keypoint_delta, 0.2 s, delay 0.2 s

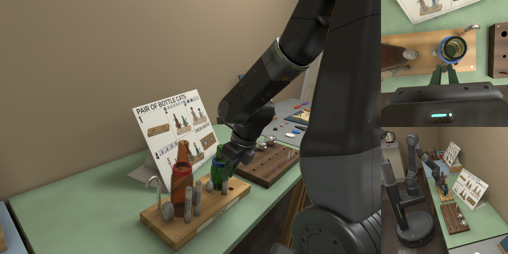R 130 381 619, -19 96 18, 69 0 73, 16. Base. Camera 483, 2 35 94, 100 -5 0

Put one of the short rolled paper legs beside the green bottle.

R500517500504501504496501496 B500500500
